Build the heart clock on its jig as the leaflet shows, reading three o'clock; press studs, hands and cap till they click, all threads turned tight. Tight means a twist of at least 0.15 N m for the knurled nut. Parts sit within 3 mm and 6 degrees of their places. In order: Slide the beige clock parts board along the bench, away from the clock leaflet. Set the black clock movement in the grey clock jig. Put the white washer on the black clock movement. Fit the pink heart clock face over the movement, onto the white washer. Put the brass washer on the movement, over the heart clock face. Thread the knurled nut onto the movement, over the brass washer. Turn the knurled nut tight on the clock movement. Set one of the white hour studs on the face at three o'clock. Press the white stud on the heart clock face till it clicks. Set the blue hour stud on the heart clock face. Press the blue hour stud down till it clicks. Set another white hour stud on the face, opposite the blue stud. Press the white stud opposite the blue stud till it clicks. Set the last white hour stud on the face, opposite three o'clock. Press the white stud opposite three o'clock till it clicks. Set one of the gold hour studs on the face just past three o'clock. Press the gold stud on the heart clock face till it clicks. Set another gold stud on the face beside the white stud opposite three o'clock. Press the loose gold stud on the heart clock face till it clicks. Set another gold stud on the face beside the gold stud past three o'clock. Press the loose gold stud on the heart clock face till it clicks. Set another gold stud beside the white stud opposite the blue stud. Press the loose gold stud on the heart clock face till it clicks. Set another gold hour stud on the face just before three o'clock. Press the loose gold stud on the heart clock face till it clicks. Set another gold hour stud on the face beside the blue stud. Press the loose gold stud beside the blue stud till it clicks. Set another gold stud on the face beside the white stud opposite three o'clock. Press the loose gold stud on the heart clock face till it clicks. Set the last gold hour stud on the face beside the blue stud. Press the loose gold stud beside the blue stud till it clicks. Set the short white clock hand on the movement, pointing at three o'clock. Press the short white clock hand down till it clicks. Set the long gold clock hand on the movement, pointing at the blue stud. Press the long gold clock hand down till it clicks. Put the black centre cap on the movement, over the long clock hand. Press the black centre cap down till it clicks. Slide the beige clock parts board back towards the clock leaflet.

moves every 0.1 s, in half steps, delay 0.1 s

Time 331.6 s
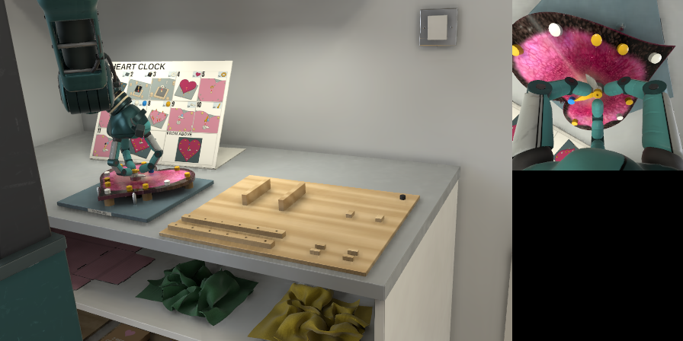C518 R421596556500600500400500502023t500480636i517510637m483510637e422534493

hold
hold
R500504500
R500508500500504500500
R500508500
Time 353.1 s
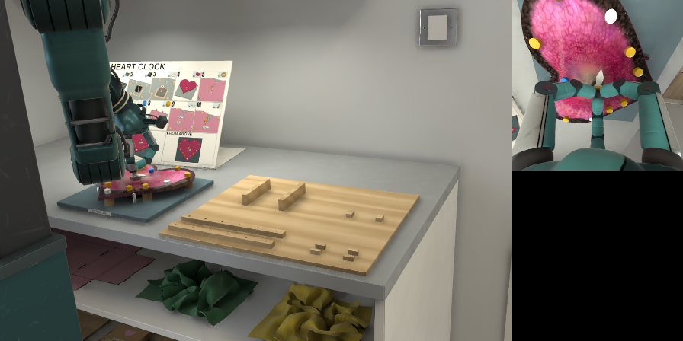C518 R421595556500600500422500437010t500487636i511507637m489507636e423566488

hold
Ri499499499m500499499
R500498500i499500500m501500500
Rt500499500i501501500m499501500
R500496500t500498500i502501500m498501500
Rt500497500i503501500m498501500
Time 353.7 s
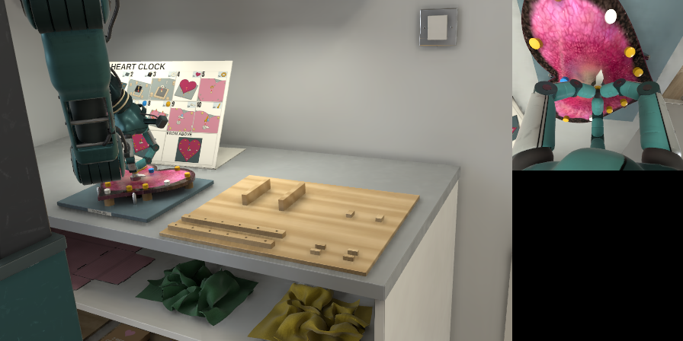C518 R421595556500600500422500437011t500487636i512507637m488507636e424566488

R500496500t500497500i503502500m497502500
R500488500t500495500i504502500m496502500
R500480500
R500484500
Rt500499501
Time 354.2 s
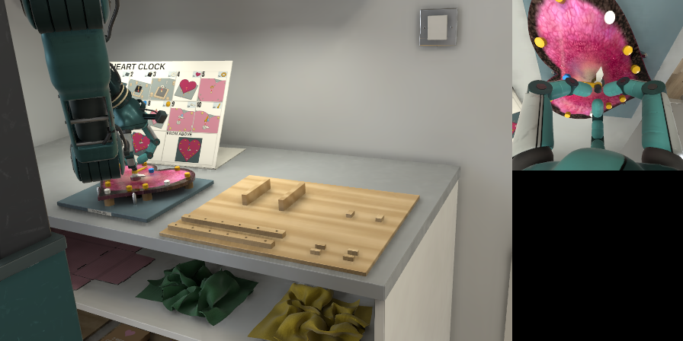C518 R421592556500600500422500437021t500481636i516509637m484509636e423565489

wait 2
Rt500506500i495497500m504498500
R501498497
hold
Rt500504500i495497500m504498500
R500502500t500504500i495497500m504498500
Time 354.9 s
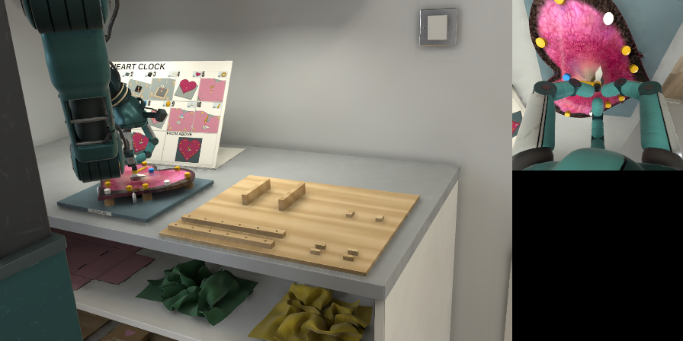C518 R421591556500600500422500437014t500485637i513508637m486508636e423565489

R500508500t500504500i495497500m504498500
R500516500t500505500i495497500m504498500
R501520497498500501500t500505500i495497500m504498500
R501524494496500500500t500505500m504498500
R500534493m504497500
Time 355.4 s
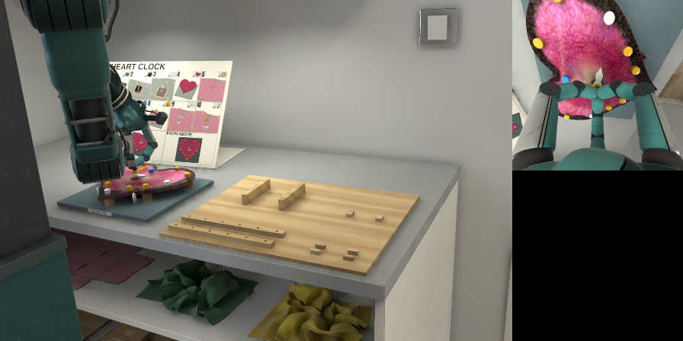C518 R422593556500600500422500438001t500491636i507504637m492505637e423565488

R500536493494500499500t500505496i493496494m506496495
R500534493t500514489i481489482m518490483
R500522496496500500500t500522480i472484467m526485469
R498504501498500501500t500522481i471483466m527484468
R498502501
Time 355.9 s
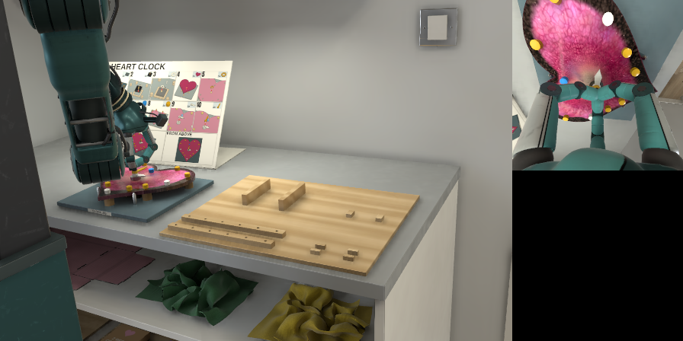C518 R422593555500600500422500438000t500493634i506504634m494504634e424565488

Rt500521480
hold
Rt500522479m527484466
Rt500521479m527484467
R498502501500500500500t500514486i479488476m520488477
R499502503t500499497i496497493m504498494
R499500503t500487502i510506500m491505501
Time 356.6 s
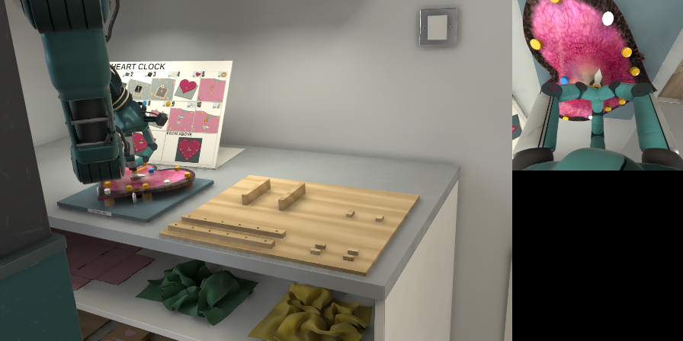C518 R421593555500600499422500438000t500494635i506503635m494504635e423565488

Rt500486503i511507502m489506502
R500496500t500489503
hold
R500496500
R500496500
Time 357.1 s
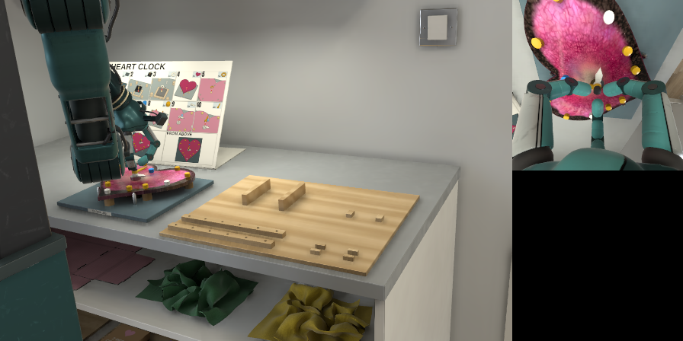C518 R421593556500600499422500438022t500480636i516509636m484509636e423565488

R500494500
R500494500
R500496500
R502498499
hold
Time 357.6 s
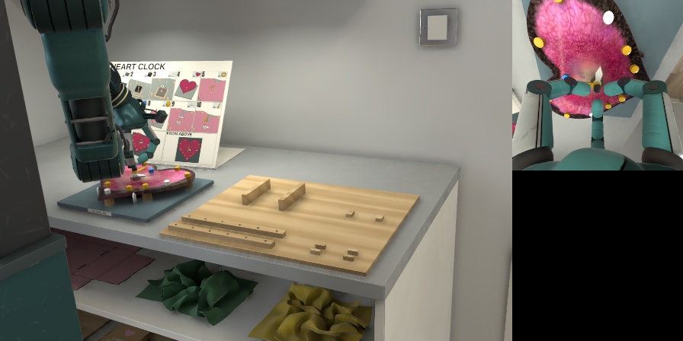C518 R421592556500600499422500438023t500480636i517510637m483510636e423565489

R500500500
R500498500t500498500i503501500m498501500
R506486499502502499500t500492500i507504500m493504500
R517476497t500487502i512507502m488507502
R540476489500506500500t500486507i515508509m485509509
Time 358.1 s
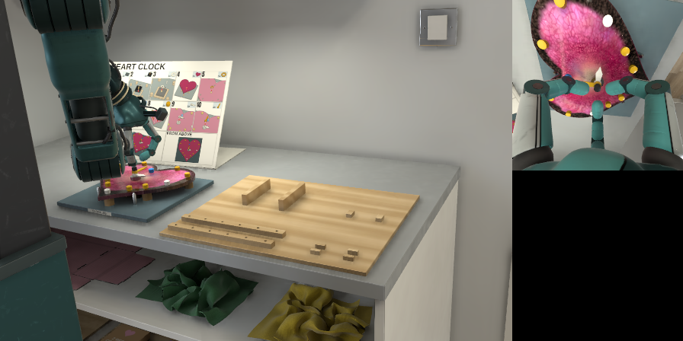C518 R422589555500600500421500438032t500475636i521512637m479512636e423565489

R566482480498510501500t500483515i516509515m484509515
R575488477500512500500t500483513i516509513m484509513
R576492474500512500500t500482508i515509507m485509507
R573494469500512500500t500487502i511506502m489506502
R570496466500514500500t500492500
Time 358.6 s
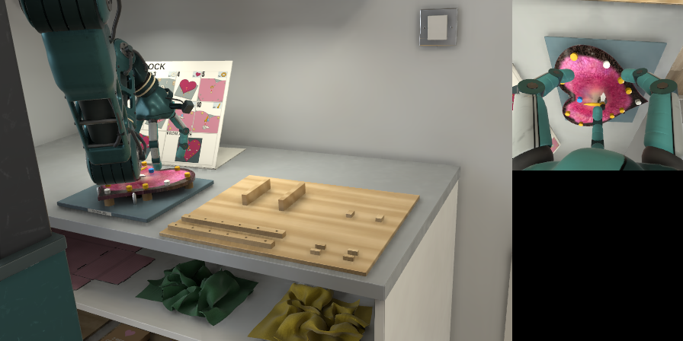C518 R440585550500600500416500446086t500449653i545526652m455526652e430567488

R569496464499514498500t500496500
R570498461499512498500
R566498459501512497500
R564500455501514497500
R562502452502514499500
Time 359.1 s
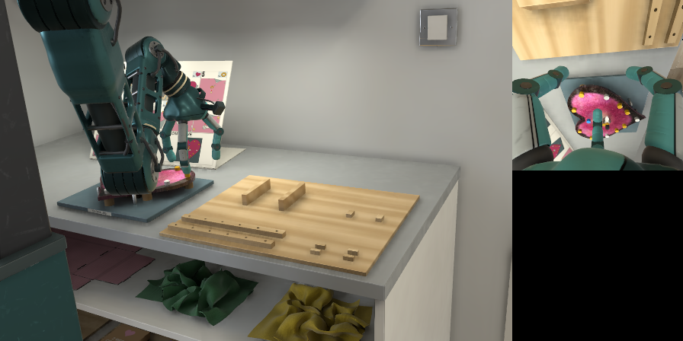C518 R459585539501600501410501457097t500443653i549528652m451528652e439570482

R560502449500514500500
R556502446499514498500
R555504445499514498500
R551506442500514500500
R549506439500514500500
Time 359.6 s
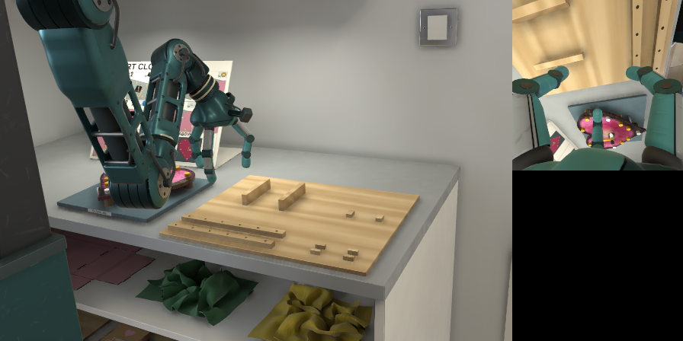C518 R475585524501600501405501470097t500443653i549528652m451528652e445574473

R545508436499516498500
R541510434499516498500
R538514432498514501500
R533516432498514501500
R529518430498516501500
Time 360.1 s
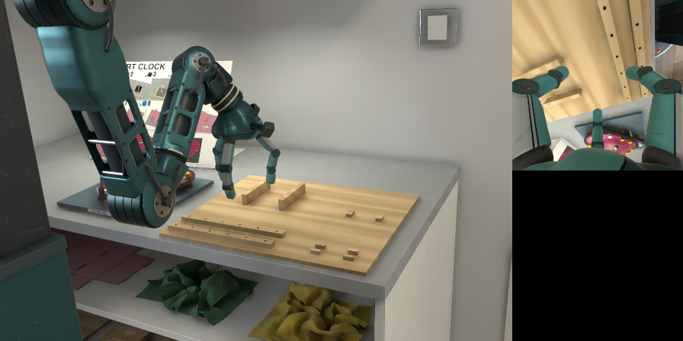C518 R487588506500600501401500484097t500443653i549528652m451528652e447577462

R524524429498516501500
R519534432497516499500
R515544441499514498500
R509546461500508500500
R502544485
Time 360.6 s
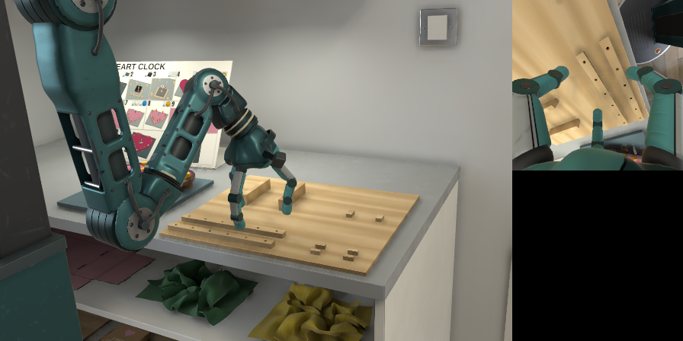C518 R493598488500600500400500498097t500443653i549528652m451528652e442579449

R501532497499502498500
R500520500
R500510500
R500506500
hold
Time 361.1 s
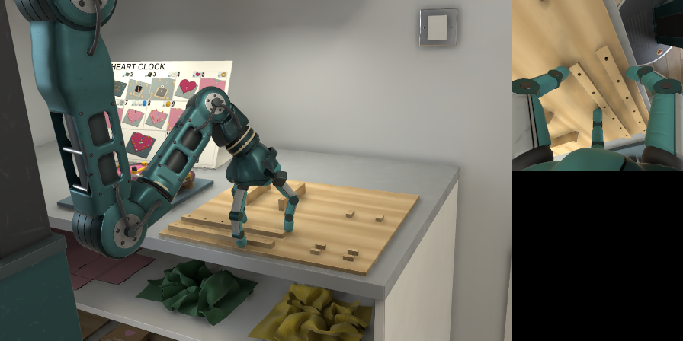C518 R493604487500600500400500499097t500443653i549528652m451528652e438580444

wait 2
Rt500506500i495497500m505497500
R501500502t500511500i490494500m510494500
R502500503t500512500i489494499m511494499
Rt500501500i497499500m503498500
R502500503t500505499i491495499m507496499
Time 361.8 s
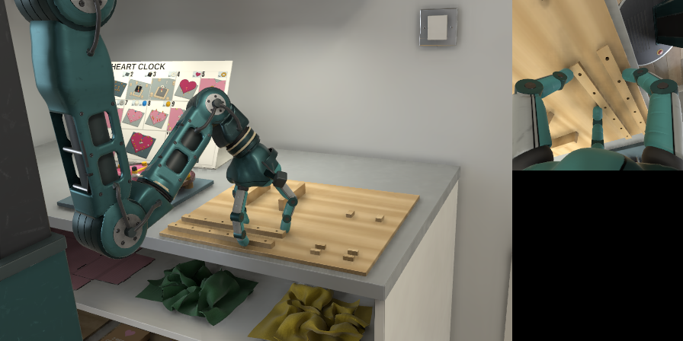C518 R493604487500600500400500499082t500451653i544525652m459524652e438580444

R503500505t500511498i482490497m514492498
R506500510t500514497i478487495m518490496
R513500520
R523500540t500513497i473484494m516491495
R534502559
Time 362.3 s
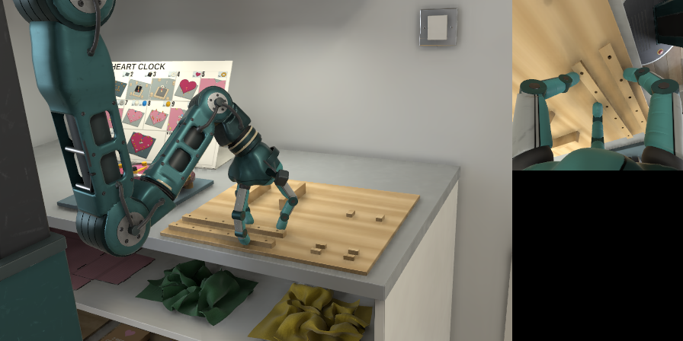C518 R494604489500600500400500499069t500461651i545526652m468518650e440580446

R541504573t500507499m513493496
R545506580t500500501i478487497m506496499
R547508584t500496501i482490498m501499500
R548508585t500496501i481489497m502499499
R544508578t500499500i480488497m503498499
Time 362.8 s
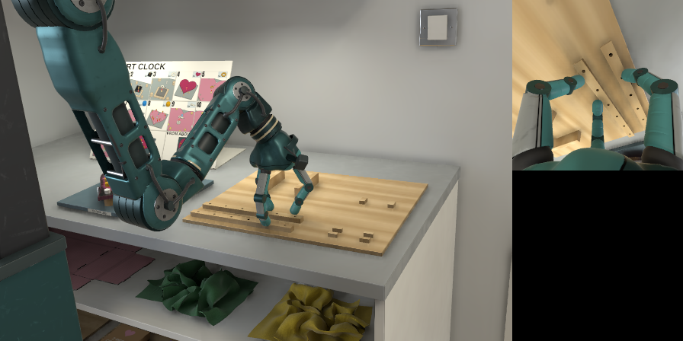C518 R504603507499600498400499499059t500467650i543525652m473515650e452576462

R538508568t500502500i479488497m504497499
R527506551t500503500i478487496m506497499
R517508534t500504499i477486495m507496498
R509508518i476486495m508495497
Rt500503499i474485494m509495497
